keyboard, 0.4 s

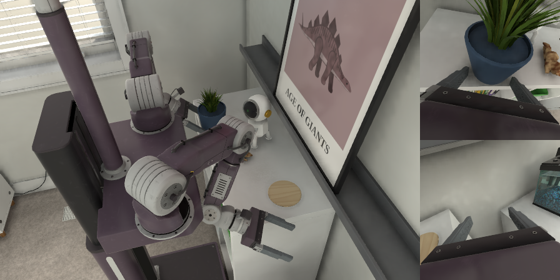R 163 942 529, 89 39 -23, -25 0 -97, 96. L -113 963 1152, 76 65 -2, -2 -1 -100, 110. Camera 983, -6 68 73, 100 9 0

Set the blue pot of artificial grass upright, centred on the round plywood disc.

R> s1 L> d20 f1
